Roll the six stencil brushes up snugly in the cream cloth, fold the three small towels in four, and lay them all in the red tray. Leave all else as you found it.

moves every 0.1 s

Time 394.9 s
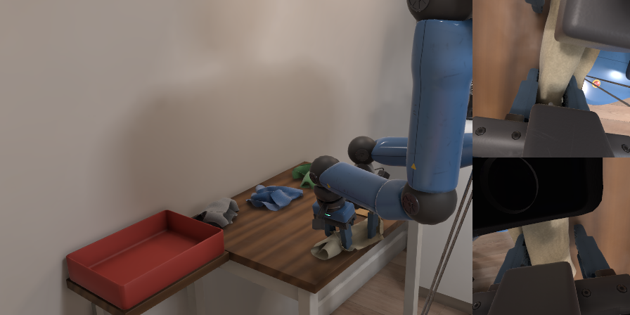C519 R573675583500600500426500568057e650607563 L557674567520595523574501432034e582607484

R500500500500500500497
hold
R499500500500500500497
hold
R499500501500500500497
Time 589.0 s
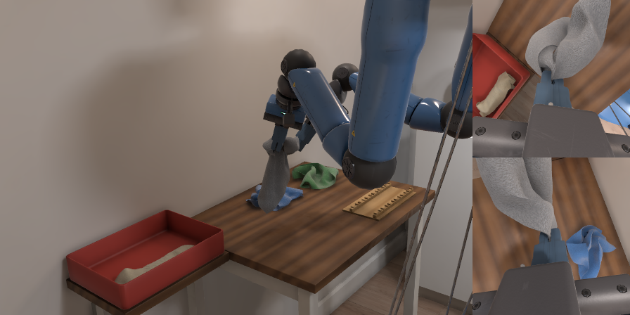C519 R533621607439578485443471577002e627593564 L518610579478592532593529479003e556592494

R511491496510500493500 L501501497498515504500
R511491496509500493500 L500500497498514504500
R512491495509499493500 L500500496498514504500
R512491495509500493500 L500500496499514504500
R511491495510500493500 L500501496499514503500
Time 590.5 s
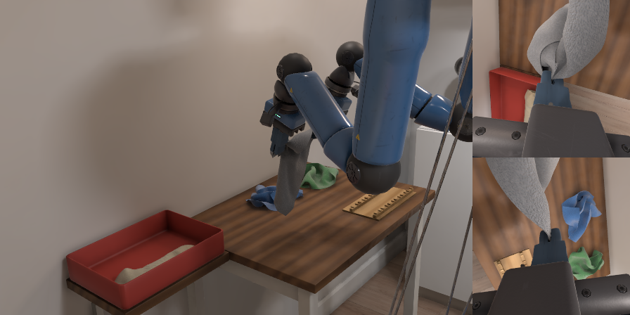C519 R544611602461591514434462566002e630593560 L518611576484592536567537435003e557593490

hold
hold
L500500500
hold
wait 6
R502500501 L499500498
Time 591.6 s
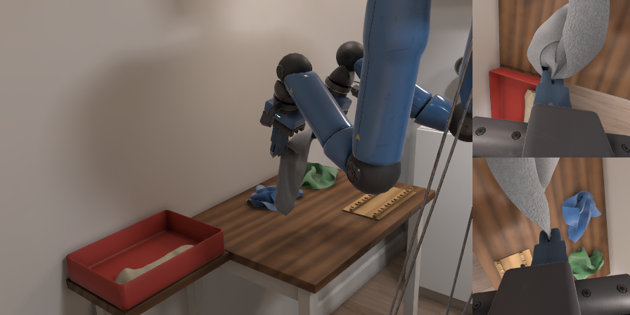C519 R544611602461591514435462566002e630593560 L518611576484592536567537435003e557593490

R503500503501499500500 L497500497
R503500504 L496500496
R503500504 L497500496500500501500
R504500503 L497500496
R504499503 L496500496
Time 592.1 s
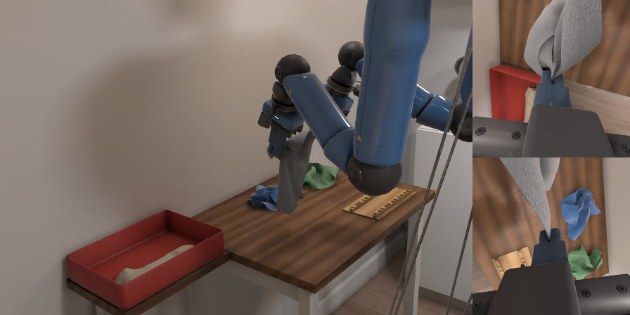C519 R546611604461591514434462565002e631593559 L517611574483592536566538435003e558593488

R503499504500500499500 L496499497
R503500504 L497499497500501500500
R503500504 L496500496
R504500503 L496500496
R503499502
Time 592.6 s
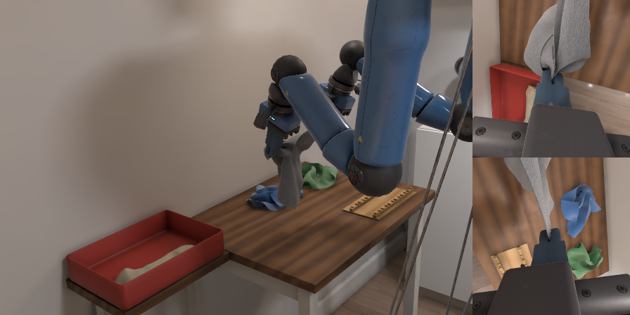C519 R548611606462591514434462565002e631593560 L514611572484592536566538435003e557593487

R500500500 L501500500
L501500500
hold
R500499500
hold
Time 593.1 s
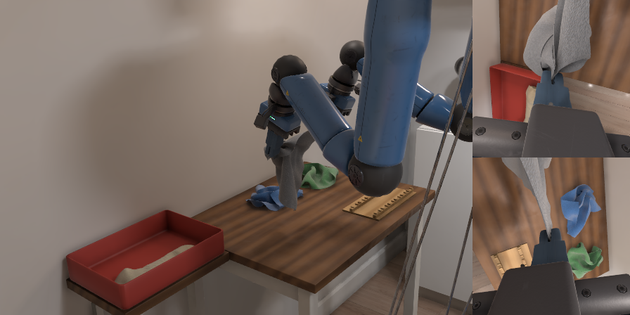C519 R548612606462591514434462565002e631593560 L515611572483592536566538435003e558593488

hold
hold
hold
hold
hold
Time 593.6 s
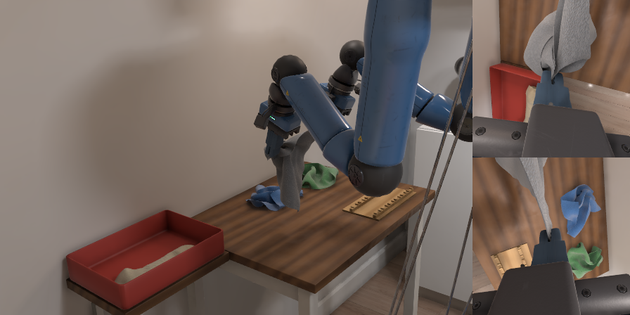C519 R548611606462591514434462565002e631593560 L515611572483592536566538435003e558593487

hold
hold
hold
hold
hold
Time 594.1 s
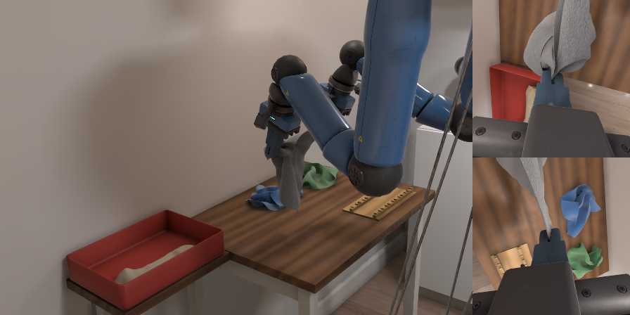C519 R548611606462591514434462565002e631593560 L515611572483592536566538435003e558593487

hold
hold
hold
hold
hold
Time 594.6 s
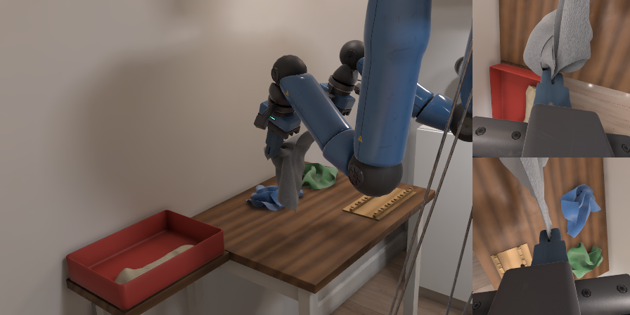C519 R548611606462591514434462565002e631593560 L515611572483592536566538435003e558593487

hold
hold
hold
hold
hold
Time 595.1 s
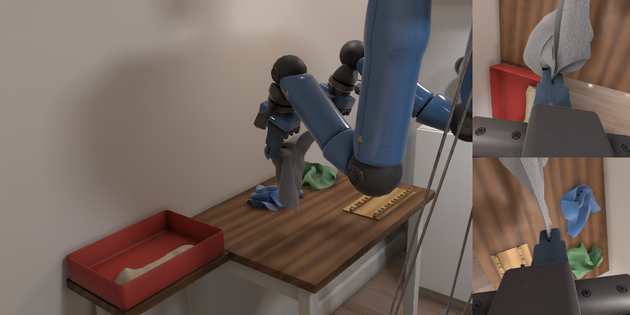C519 R548611606462591514434462565002e631593560 L515611572483592536566538435003e558593487

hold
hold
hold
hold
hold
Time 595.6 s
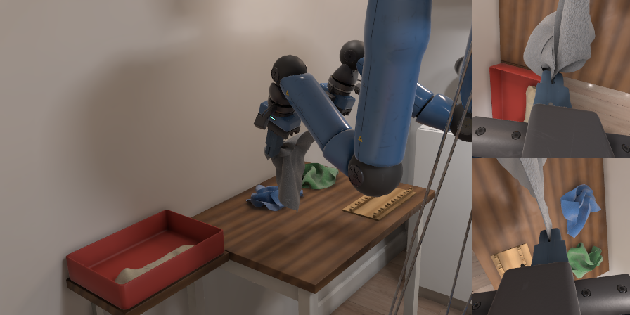C519 R548611606462591514434462565002e631593560 L515611572483592536566538435003e558593487

R500494499501500499500 L502502503501501496500
R500489498502501498500 L505505506502502492500
R499488498502501498500 L507507508502503490500
R498488498502501498500 L508507508502503490500
R498488498503502498500 L508508508502503490500
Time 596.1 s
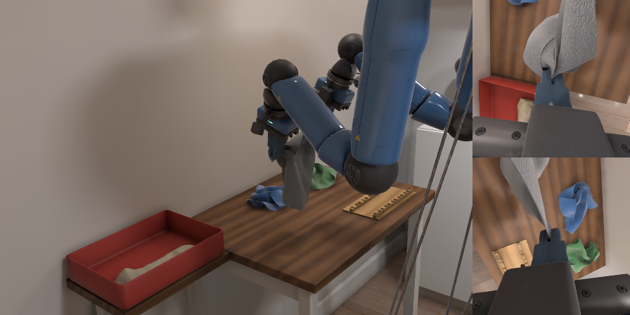C519 R547607605465592517434462565002e628593561 L518614575497592539568530433003e556593489

R499489498503502497500 L508508508503503490500
R499491499503501497500 L509508508505501489500
R499492499504502497500 L510510509507499488500
R499493499505502497500 L509511509508499488500
R499494499505502497500 L509511509508499488500
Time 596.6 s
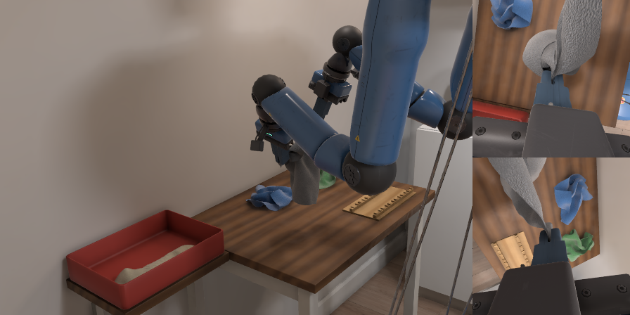C519 R547602604470592524434462565002e624593562 L522619580515587547572523435003e555593489

R500494499504502497500 L510512509508499488500
R500494499504502497500 L510512509508499488500
R499494500505502497500 L509512509508499488500
R500495500505503497500 L509513510507499487500
R500495499504503497500 L510513510507499487500
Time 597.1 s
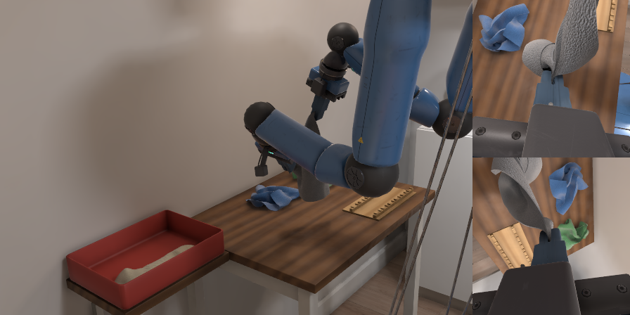C519 R546599604477591533434460564002e621592562 L527626585533573559578515439003e556593487

R499495499504502497500 L509512509507498489500
R500497500503501498500 L505507505505499493500
hold
hold
hold
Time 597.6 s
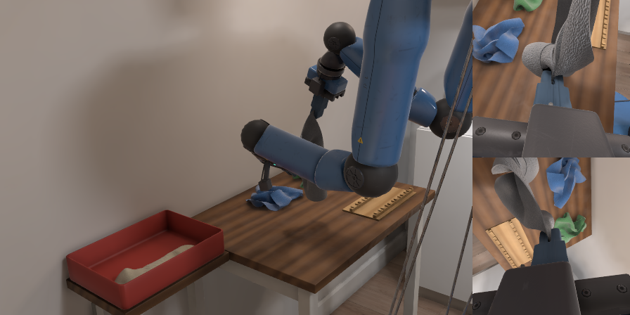C519 R546597604481590538435459564002e619592561 L530630588542563566580509441003e555593487

hold
L500500500500500500512
hold
hold
hold
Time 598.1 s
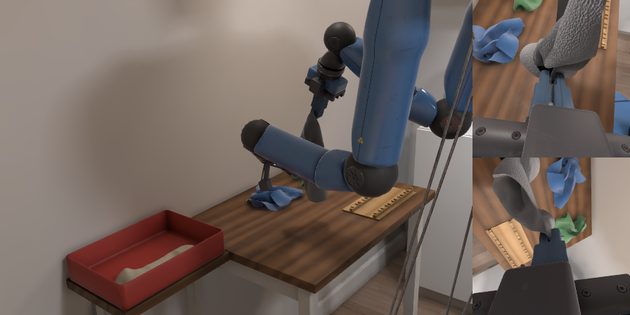C519 R546598604481590538435459564002e619592561 L530630588541563566580509441014e555593487

hold
hold
L500500500500500500515
hold
hold
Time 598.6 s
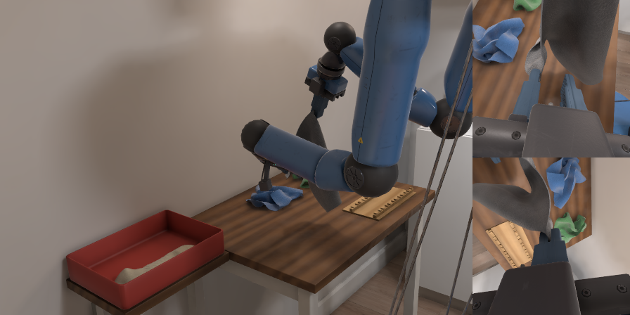C519 R546597604481590538435459564002e619592561 L530630588542563566580509441030e555593487

hold
L500499500500500500515
hold
hold
hold
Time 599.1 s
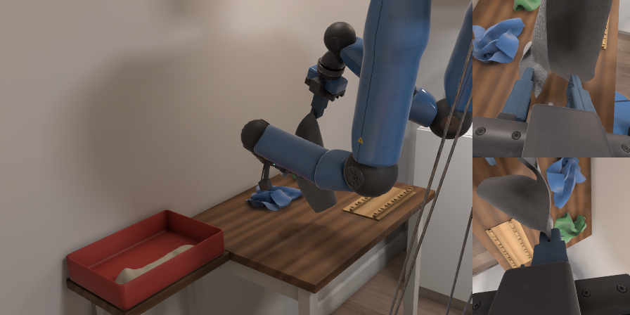C519 R546597604481590538435459564002e619592561 L530630588542563566580509441045e555593487

L500500499500499500503
L499502494503498498500
L496503489506497495503
L494504485507496493500
L493505481507496493503
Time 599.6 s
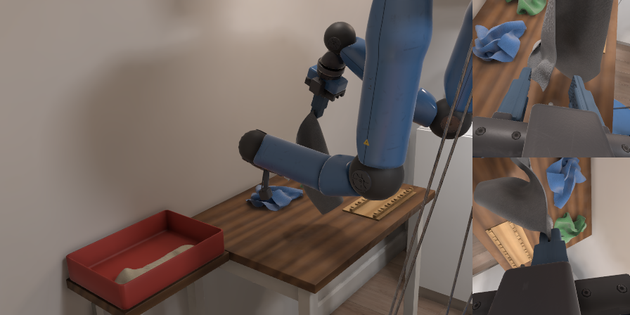C519 R546597604481590538435459564002e619592561 L528631584542556572583508445051e558594483

L493506479507496493500
L492507478507496493503
L490508475507496493500
L489508474507496493503
L489509473507496493500
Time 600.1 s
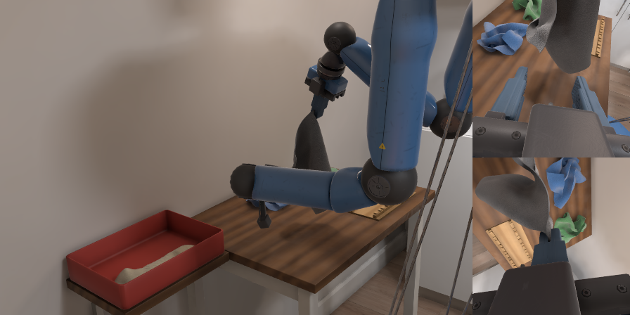C519 R546597604481590538435459564002e619592561 L524635572543541580587503452060e562594479

L490509473507496493500
L494505482
L498502494501499499500
L500500500500500500500
R500500500
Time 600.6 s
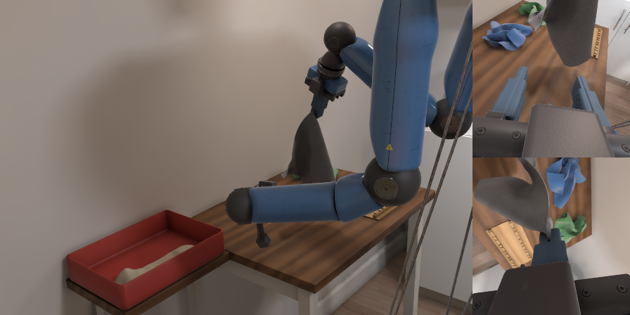C519 R546597604481590538435459564002e619592561 L520638563542531585590500456060e563594478

hold
hold
hold
hold
hold
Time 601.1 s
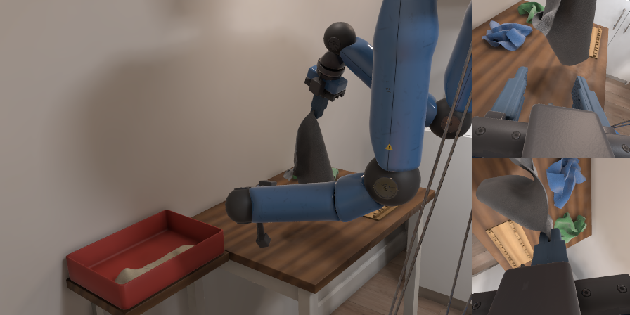C519 R546598604481590538435459564002e619592561 L520638563542531585590500456060e563594478

L500500500
hold
hold
hold
hold
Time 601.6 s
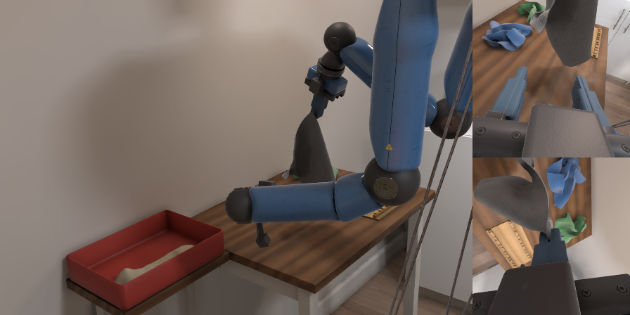C519 R546598604481590538435459564002e619592561 L520638563542531585590500456060e563594478

hold
hold
hold
hold
hold
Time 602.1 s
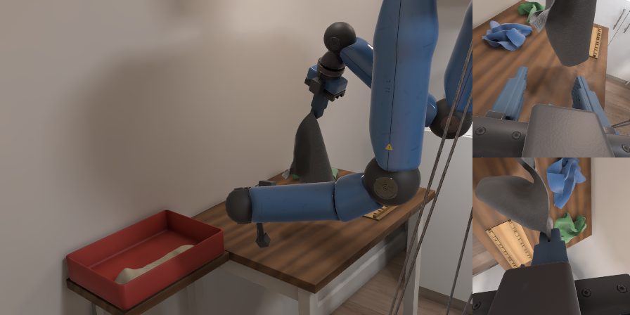C519 R546598604481590538435459564002e619592561 L520638563542531585590500456060e563594478

hold
hold
R499500501501494498500 L501500499
R498500501502489497500 L502500499
R497500501502488497500 L503500499
R498500501503487497500 L503499499501500500500
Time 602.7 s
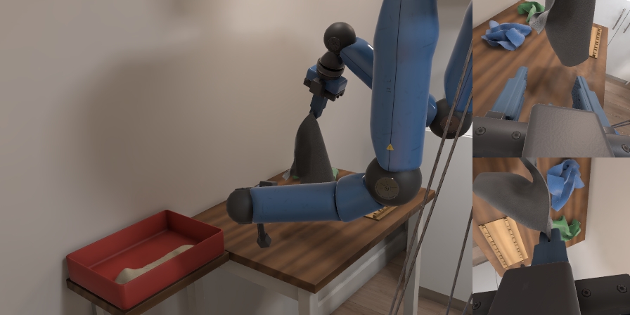C519 R545598604479590538426460554002e619592562 L521638563542531585590500456060e563594478

R498500501503487496500 L503499498
R498500501502487496500 L503500498
R497500501502487496500 L503500498500500499500
R497500501502488497500 L503500499
R497500501502488497500 L503500499
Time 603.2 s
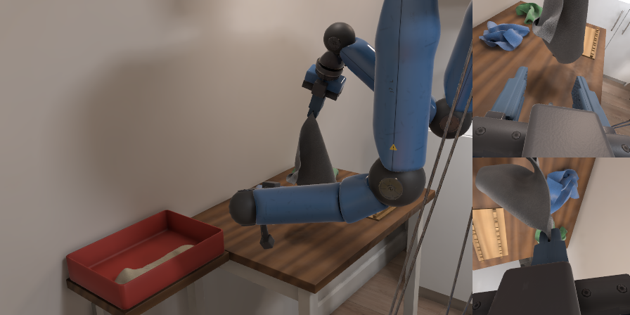C519 R544598605477590536413464535002e619592562 L522638562542530586590500456060e565594477

R498500501503487496500 L503500499501500500500
R498500501503487496500 L502500498
R498500501502487497500 L502500498
R498501501502487497500 L503499499
R498501500503488496500 L503499499500500500497
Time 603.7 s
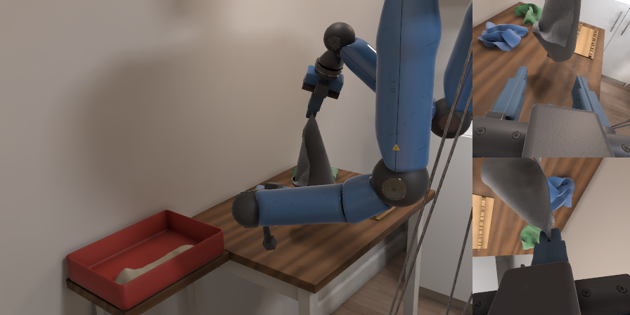C519 R543598606474590534405469508002e619592562 L524638561542529586590500456060e566594476

R498500500503488496500 L503500499
R498500501502487497500 L503500498501501499500
R498500501502487497500 L503500498
R498500501502487496500 L502500499
R497500501502488496500 L503500499
